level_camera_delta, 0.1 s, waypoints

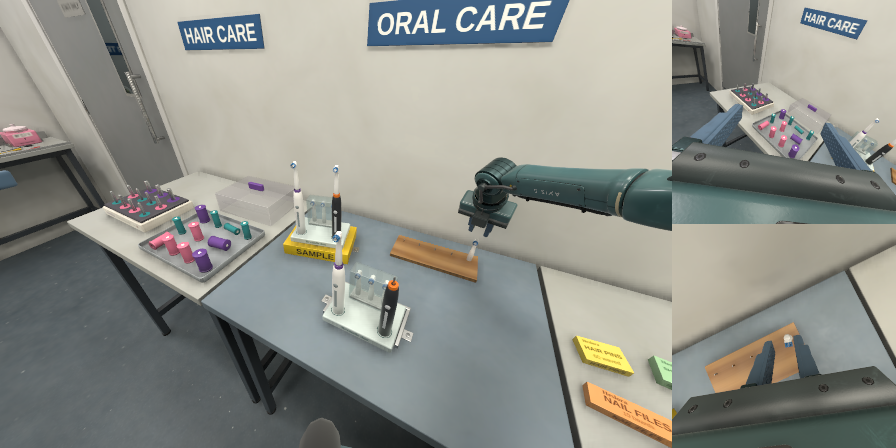R 396 387 539, 30 89 34, 75 0 -66, 28. L -484 129 271, -16 19 97, 98 -4 18, 110. Base. Head -3 34. Camera 521, 0 57 82, 100 0 0

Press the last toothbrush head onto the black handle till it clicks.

R508518504500500500500 L500500500 B500500500 E501500
